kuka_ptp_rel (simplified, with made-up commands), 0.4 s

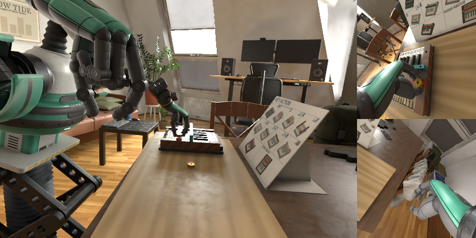R joints 142 97 -92 123 -91 90 -154, 420 -383 303, 1 0 -100, 100 -1 1, 22, tips 15 28 124, 24 65 125, 6 65 125, -10 40 66, -22 39 59. L joints 89 85 -82 140 48 -90 95, 429 312 92, 0 0 -100, -77 -64 1, 22, tips 15 -29 125, 24 -66 126, 6 -66 126, -10 -40 66, -21 -39 60. Torso joints 167. Base. Camera 545 -659 352, -12 97 -20, 99 14 5

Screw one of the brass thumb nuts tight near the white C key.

R: PTP_REL {A1 0.07, A2 -0.13, A3 0.08, A4 -0.14, A5 0.06, A6 0.09, A7 -0.01}
L: PTP_REL {A1 3.37, A2 13.02, A3 -4.06, A4 -0.83, A5 9.68, A6 29.51, A7 -40.77}
L: GRIP(5.6)
L: SET_thumb({thumb_x 1.2, thumb_y -10.6, thumb_z -3.5})
L: SET_index({index_x -0.7, index_y 5.4, index_z -1.6})
L: SET_middle({middle_x -0.1, middle_y 2.5, middle_z -1.7})
L: SET_ring({ring_x 0.0, ring_y 0.0, ring_z -3.0})
L: SET_little({little_x 0.2, little_y 0.1, little_z -2.8})
SET_torso({t1 -0.8})
